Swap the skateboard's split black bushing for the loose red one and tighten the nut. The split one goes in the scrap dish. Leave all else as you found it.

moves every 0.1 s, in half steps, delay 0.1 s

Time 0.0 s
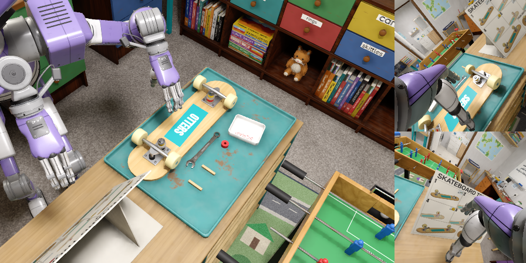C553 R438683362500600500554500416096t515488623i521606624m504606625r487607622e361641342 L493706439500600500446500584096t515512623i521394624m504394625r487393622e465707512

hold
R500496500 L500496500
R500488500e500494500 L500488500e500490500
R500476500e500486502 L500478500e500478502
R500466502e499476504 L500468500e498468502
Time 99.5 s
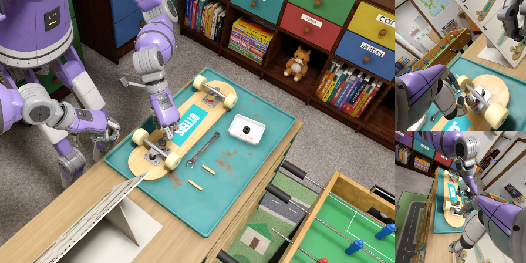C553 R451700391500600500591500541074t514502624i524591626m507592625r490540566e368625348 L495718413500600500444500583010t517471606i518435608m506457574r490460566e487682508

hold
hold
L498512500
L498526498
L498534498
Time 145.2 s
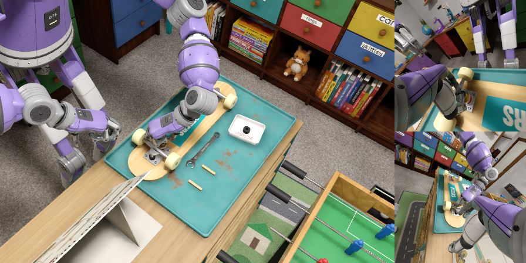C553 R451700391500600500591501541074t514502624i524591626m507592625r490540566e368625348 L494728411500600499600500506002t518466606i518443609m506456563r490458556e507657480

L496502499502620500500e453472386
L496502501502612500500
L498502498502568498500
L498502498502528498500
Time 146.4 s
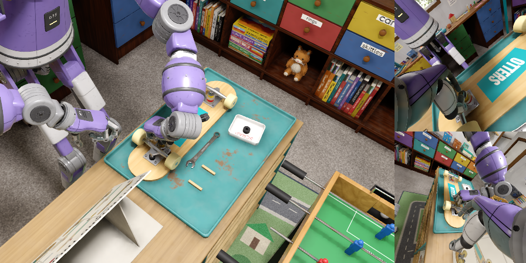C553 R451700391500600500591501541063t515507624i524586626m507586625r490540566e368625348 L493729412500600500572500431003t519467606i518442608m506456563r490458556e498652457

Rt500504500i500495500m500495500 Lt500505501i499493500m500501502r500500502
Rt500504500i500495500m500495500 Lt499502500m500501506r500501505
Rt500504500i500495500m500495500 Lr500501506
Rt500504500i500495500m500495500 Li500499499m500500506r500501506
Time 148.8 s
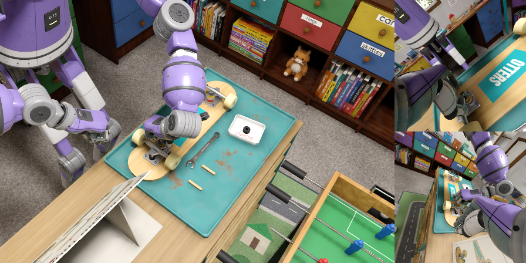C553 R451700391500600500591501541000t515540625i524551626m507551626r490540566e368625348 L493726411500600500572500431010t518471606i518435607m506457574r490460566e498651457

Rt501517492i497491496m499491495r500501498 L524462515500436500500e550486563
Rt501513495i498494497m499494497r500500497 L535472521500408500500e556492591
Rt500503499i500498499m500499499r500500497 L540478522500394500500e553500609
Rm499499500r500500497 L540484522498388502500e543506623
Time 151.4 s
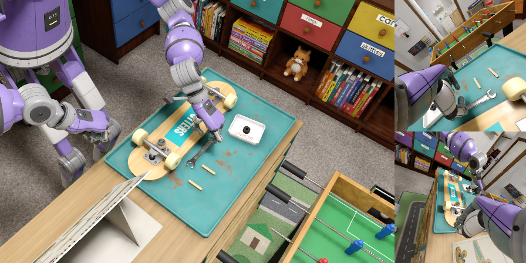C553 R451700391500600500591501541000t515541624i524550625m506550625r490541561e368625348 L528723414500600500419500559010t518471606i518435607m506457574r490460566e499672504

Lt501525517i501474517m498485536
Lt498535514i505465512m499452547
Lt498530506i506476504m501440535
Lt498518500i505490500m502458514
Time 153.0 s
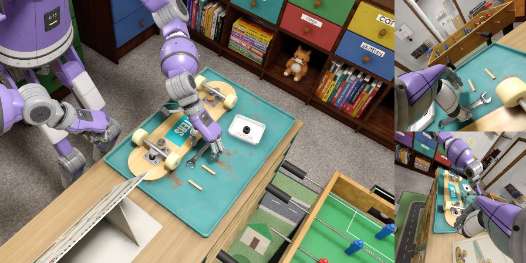C553 R451700391500600500591501541000t515541624i524550625m506550625r490541561e368625348 L528731409505600496419507558058t515493624i524420626m506420626r490460566e495675500

Lt500491499i499506499m500506498r500500499
Lt500499500i500501500m500502500r500500501
Lt500495500
Lm500498501r500500501
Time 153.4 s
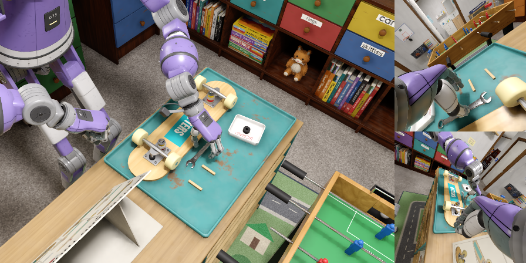C553 R451700391500600500591501541000t515541624i524550625m506550625r490541561e368625348 L528731409505600496419507558044t515485624i523426625m506426625r490460565e495676500

L501512504m500499500
L501528508
L501538508
L501536504e496504499
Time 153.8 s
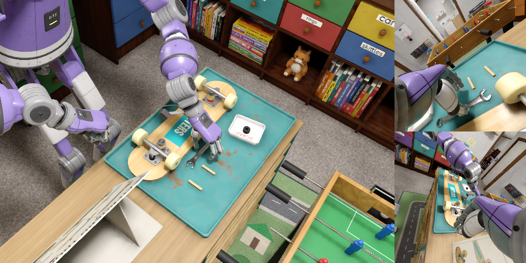C553 R451700391500600500591501541000t515541624i524550625m506550625r490541561e368625348 L528735410505600496419507558045t515483625i524423626m506424625r490460566e494676500

L500524500
L500510500
hold
hold
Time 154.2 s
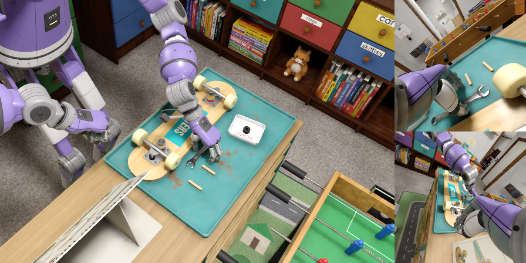C553 R451700391500600500591501541000t515541624i524550625m506550625r490541561e368625348 L528739410505600496419507559045t515483625i524423626m506424625r490460566e494677500

L502500500
L507500495
L514500488
L520500485
L522498485
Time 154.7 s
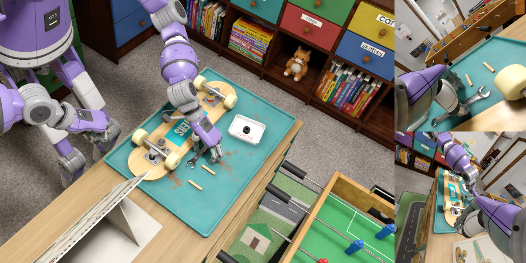C553 R451700391500600500591501541000t515541624i524550625m506550625r490541561e368625348 L530739409505600496419507559045t515483625i524423626m506424625r490460566e494677499

L519490489
L511480492t500498500
L504464497t500499500
L500452498
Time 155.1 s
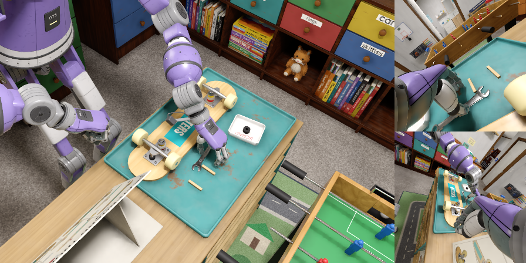C553 R451700391500600500591501541000t515541624i524550625m506550625r490541561e368625348 L533737407505600496419507558045t515483625i524423626m506424625r490460566e495675496

L502452500
L504458499
L502476500
L502488498
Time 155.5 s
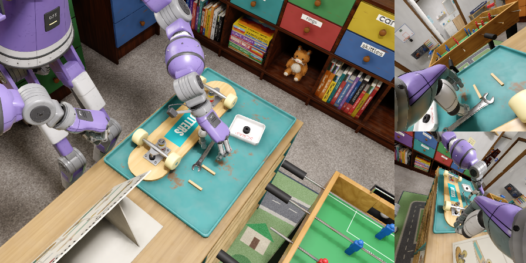C553 R451700391500600500591501541000t515541624i524550625m506550625r490541561e368625348 L533728407505600496419507558044t515483625i524423626m506424625r490460566e498673497

hold
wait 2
Lt500501500i500499500m500501500
Lt499507501i498492501m499510495
Lt499517501i495482501m498525479
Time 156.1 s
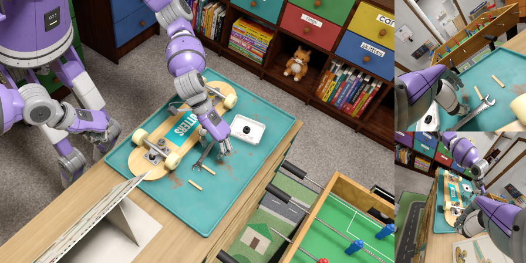C553 R451700391500600500591501541000t515541624i524550625m506550625r490541561e368625348 L534726406505600496419507558044t515483625i524423626m506424625r490460566e498673497

Lt500524499i493476499m499530460
Lt501522497i494482497m501519461
Li496489497m501508475
Lm501501489
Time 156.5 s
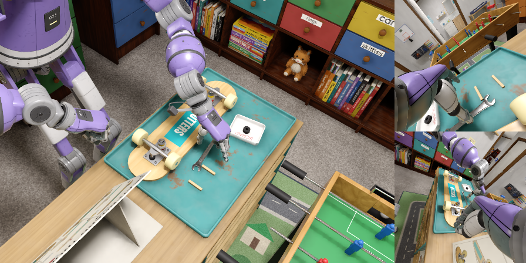C553 R451700391500600500591501541000t515541624i524550625m506550625r490541561e368625348 L534726406505600496419507558064t515506624i517398625m505455587r490460566e498673497

Lm500501494
Lm500500496
L500502502t500490501i500504501
L497512508502496502500t500485502i500510502
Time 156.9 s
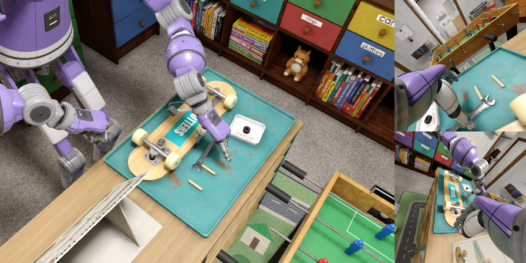C553 R451700391500600500591501541000t515541624i524550625m506550625r490541561e368625348 L534726406505600496419507558071t515512623i515395624m506456575r490460566e498673497

L494526517503492504500t500484497i500511501e494504503
L492544525503486506500t500486490i500513496e489510506
L492552529505484505500t500487484i499511492e484514504
L490546526505486505500t500491486i500512485
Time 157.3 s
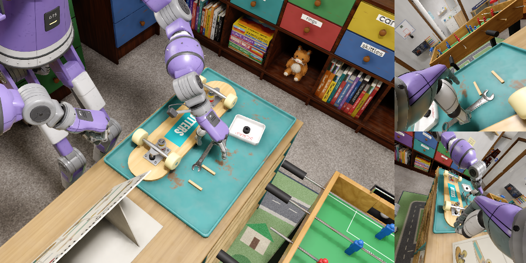C553 R451700391500600500591500541000t515541624i524550625m506550625r490541561e368625348 L533731409504600497416504554046t516493620i515408625m506456575r490460566e497674498

L494526515503492504500t501489492i501511486
L497516508501496504500t501489497i501510491
L501508504500498502500t501490499i501510497
Lt501492499i501510499
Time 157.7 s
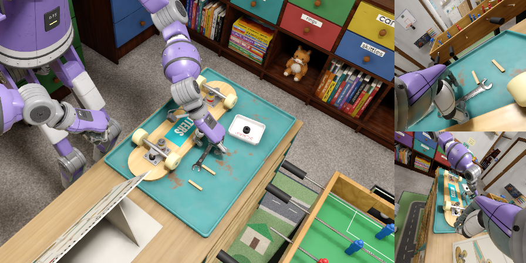C553 R451700391500600500591501541000t515541624i524550625m506550625r490541561e368625348 L531738413500600500412500548024t517479607i516424608m506456575r490460566e494676499

Lt500502499i501503498m500500499r500500499
Lt499507500i500501500m501500500
Lt500503500i501503500
Lt500498500i500504501
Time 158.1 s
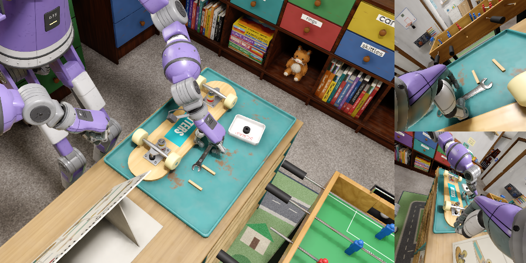C553 R451700391500600500591501541000t515541624i524550625m506550625r490541561e368625348 L531738413500600500412500548018t517477606i517431607m506456574r490460566e494676499

Lr500500501
Lt501496500m499500500
Lt500496500
Li500501500
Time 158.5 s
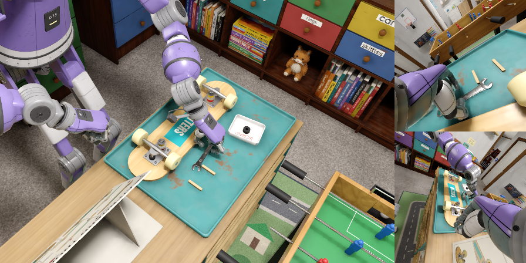C553 R451700391500600500591501541000t515541624i524550625m506550625r490541561e368625348 L531738413500600500412500548014t517475606i517435608m507456574r490460566e494676499

Lt500494498i501508497m500500498r500500498
Lt500499500i500501500m501500500r500500499
Li500499500m500500501
Lm500500501r500500501
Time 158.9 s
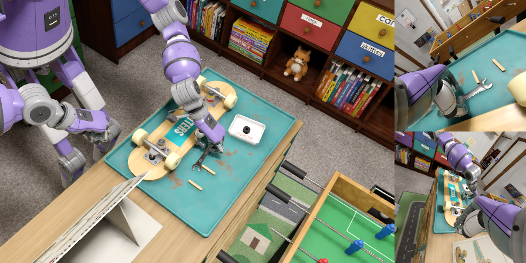C553 R451700391500600500591501541000t515541624i524550625m506550625r490541561e368625348 L531738413500600500412500548006t517469605i518439607m506457573r490460565e494676499

hold
hold
L498516500500498500500
L498532502
L498536502500498500500
